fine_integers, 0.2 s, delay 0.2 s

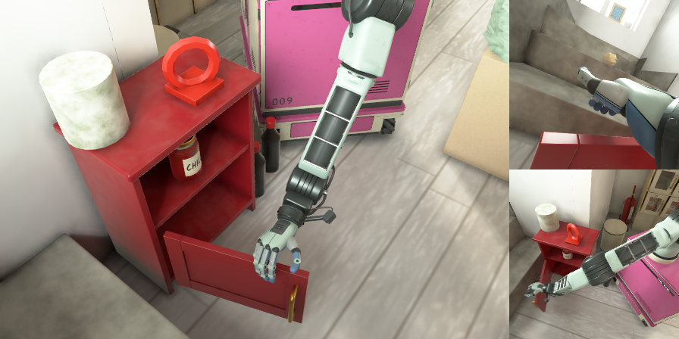R 1067 -310 322, 59 -16 -79, 50 -69 52, 0, tips 69 64 64, 18 60 106, 3 60 106, -11 61 102, -23 62 92. Camera 1551 -399 1193, -67 6 -74, 11 99 -2
106713,-30996,32210,24774,9606,7298,0,6868,6362,6439,1761,5976,10561,336,5975,10573,-1086,6061,10180,-2339,6212,9192

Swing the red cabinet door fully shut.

107308,-31092,31280,24752,10029,7115,0,6844,6352,6449,1763,5959,10558,333,5955,10595,-1032,6111,10239,-2335,6292,9164
